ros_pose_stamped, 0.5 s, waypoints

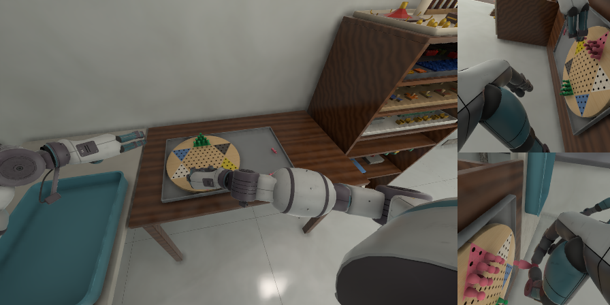R 627 -122 128, 89 -15 -44, 17 99 1, 0, tips 25 43 133, 28 70 135, 9 56 79. L 730 113 266, 72 -24 -66, 12 97 -22, 119, tips 21 14 152, 30 -130 154, 6 -130 154. Base. Camera 187 -35 685, 62 -30 -72, -44 -90 0
right_pose: {position: {x: 0.6275, y: -0.1222, z: 0.1283}, orientation: {x: 0.075, y: 0.845, z: -0.040, w: 0.528}}
right_gripper: {position: 0.0000}
right_thumb: {thumb_x: 0.0247, thumb_y: 0.0435, thumb_z: 0.1326}
right_index: {index_x: 0.0279, index_y: 0.0700, index_z: 0.1354}
right_middle: {middle_x: 0.0087, middle_y: 0.0563, middle_z: 0.0787}
left_pose: {position: {x: 0.7304, y: 0.1126, z: 0.2661}, orientation: {x: 0.012, y: 0.910, z: -0.124, w: 0.395}}
left_gripper: {position: 0.1190}
left_thumb: {thumb_x: 0.0214, thumb_y: 0.0136, thumb_z: 0.1519}
left_index: {index_x: 0.0299, index_y: -0.1297, index_z: 0.1536}
left_middle: {middle_x: 0.0058, middle_y: -0.1302, middle_z: 0.1545}
base: {forward: 0.0000, left: 0.0000, turn_left: 0.000}

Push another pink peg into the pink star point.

right_pose: {position: {x: 0.6276, y: -0.1221, z: 0.1235}, orientation: {x: 0.066, y: 0.843, z: -0.041, w: 0.532}}
right_thumb: {thumb_x: 0.0267, thumb_y: 0.0475, thumb_z: 0.1316}
right_index: {index_x: 0.0279, index_y: 0.0661, index_z: 0.1335}
right_middle: {middle_x: 0.0088, middle_y: 0.0564, middle_z: 0.0787}
left_pose: {position: {x: 0.7303, y: 0.1125, z: 0.2661}, orientation: {x: 0.012, y: 0.910, z: -0.124, w: 0.395}}
left_thumb: {thumb_x: 0.0214, thumb_y: 0.0135, thumb_z: 0.1519}
left_index: {index_x: 0.0299, index_y: -0.1296, index_z: 0.1536}
left_middle: {middle_x: 0.0058, middle_y: -0.1301, middle_z: 0.1545}
base: {forward: 0.0000, left: -0.0001, turn_left: 0.000}
